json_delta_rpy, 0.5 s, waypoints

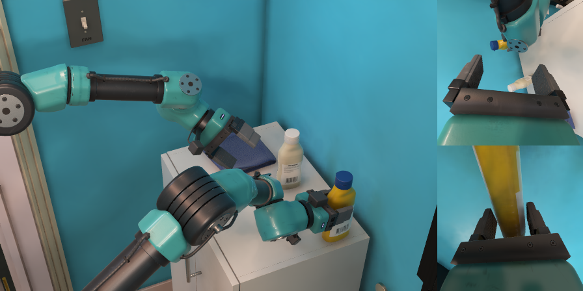R 818 -452 115, 89 -40 -21, 41 91 -1, 58. L 698 -248 271, 20 -81 -55, -13 53 -84, 94. Camera -255 -882 1261, 62 45 -65, 58 -81 -1

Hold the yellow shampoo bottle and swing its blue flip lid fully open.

{"right": {"position": {"x": 5.0, "y": -1.0, "z": 1.3}, "rotation": {"roll": 0.0, "pitch": 0.0, "yaw": 0.4}, "grip": 0.37}, "left": {"position": {"x": 0.2, "y": 0.0, "z": 0.0}, "rotation": {"roll": 0.0, "pitch": -0.1, "yaw": 0.0}}}
